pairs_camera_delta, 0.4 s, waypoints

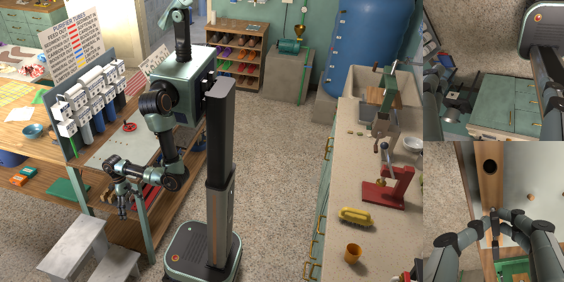R -278 -147 2162, 1 68 73, -94 -24 23, 7, tips 0 -10 145, 12 13 146, -12 14 146. L -374 313 1568, 29 89 35, 38 -44 81, 126, tips 0 75 145, 12 -74 147, -12 -74 147. Base. Camera 1293, -1 -78 -62

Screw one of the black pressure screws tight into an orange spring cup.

R: position x=-1 y=-16 z=-11 grip=-7 thumb thumb_x=+0 thumb_y=+15 thumb_z=-8 index index_x=+0 index_y=-12 index_z=-5 middle middle_x=+0 middle_y=-10 middle_z=-4 | base forward=+0 left=+0 turn_left=+0.0
